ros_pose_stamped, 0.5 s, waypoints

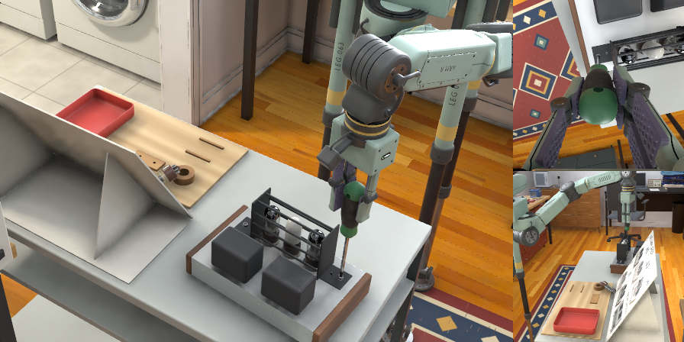R 764 124 226, 0 0 -100, -37 -93 0, 31. Base. Camera 1631 356 1037, -69 -32 -65, -45 89 4
pose: {position: {x: 0.7644, y: 0.1238, z: 0.2260}, orientation: {x: 0.982, y: -0.190, z: 0.002, w: 0.001}}
gripper: {position: 0.0311}
base: {forward: 0.0000, left: 0.0000, turn_left: 0.000}

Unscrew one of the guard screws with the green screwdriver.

pose: {position: {x: 0.7644, y: 0.1270, z: 0.2245}, orientation: {x: 0.920, y: 0.391, z: -0.001, w: 0.001}}
gripper: {position: 0.0188}
base: {forward: 0.0000, left: 0.0002, turn_left: 0.000}
